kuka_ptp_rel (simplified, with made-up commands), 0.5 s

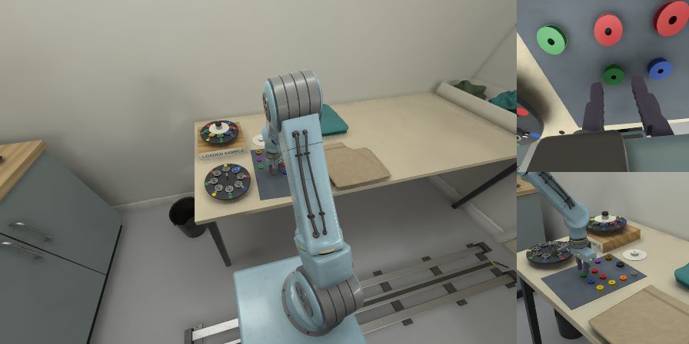R joints -8 36 -14 109 3 42 -25, 546 -18 38, 0 -1 -100, -1 -100 1, 31. Torso joints 453. Camera 17 167 639, 65 -15 -74, -23 -97 0

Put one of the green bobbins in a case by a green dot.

PTP_REL {A1 0.91, A2 1.00, A3 0.98, A4 0.28, A5 1.19, A6 -1.62, A7 -0.32}
